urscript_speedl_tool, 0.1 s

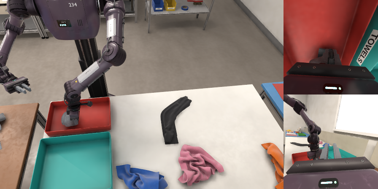R -593 780 616, 83 -18 -53, -56 -26 -79, 15. L -375 1014 564, -11 98 -18, 15 -16 -98, 14. Base. Camera 1873, 2 79 61, 100 -3 0

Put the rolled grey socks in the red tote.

speedl(in_tool([0.000, 0.000, 0.000, 0.00, 0.00, 0.00]), a=5) # right
rq_move(220) # right
speedl(in_tool([0.006, 0.042, 0.024, -0.37, -0.02, -0.04]), a=5) # left
rq_move(234) # left
set_base([0.000, 0.000, 0.00])
